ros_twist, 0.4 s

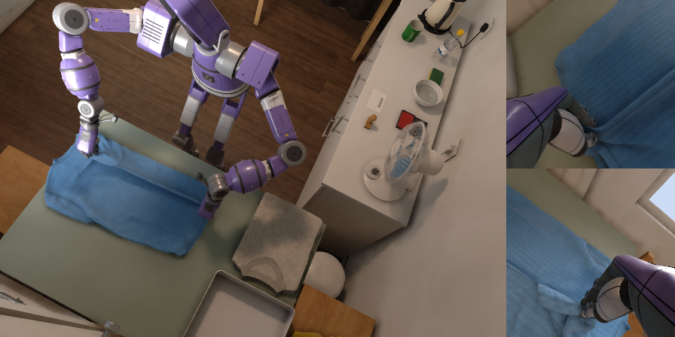R 492 -248 912, -12 -2 -99, 99 12 -12, 0, tips 15 41 125, 22 53 126, 5 53 125, -12 47 121. L 458 233 835, -40 0 -92, -92 1 40, 0, tips 15 -48 121, 22 -58 126, 4 -55 125, -12 -49 121. Base. Camera 957 378 2426, -42 -3 -91, -42 89 16

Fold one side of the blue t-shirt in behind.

right_twist: {linear: {x: 0.045, y: 0.010, z: -0.076}, angular: {x: -0.04, y: 0.17, z: 0.14}}
right_gripper: {position: 0.000}
right_thumb: {thumb_x: 0.000, thumb_y: 0.000, thumb_z: 0.000}
right_index: {index_x: 0.000, index_y: 0.000, index_z: 0.000}
right_middle: {middle_x: 0.000, middle_y: 0.000, middle_z: 0.000}
right_ring: {ring_x: 0.000, ring_y: 0.000, ring_z: 0.000}
left_twist: {linear: {x: 0.000, y: 0.000, z: 0.000}, angular: {x: 0.00, y: 0.00, z: 0.00}}
left_gripper: {position: 0.000}
left_thumb: {thumb_x: 0.000, thumb_y: 0.000, thumb_z: 0.000}
left_index: {index_x: 0.000, index_y: 0.000, index_z: 0.000}
left_middle: {middle_x: 0.000, middle_y: 0.000, middle_z: 0.000}
left_ring: {ring_x: 0.000, ring_y: 0.000, ring_z: 0.000}
cmd_vel: {linear: {x: 0.000, y: 0.000}, angular: {z: 0.000}}
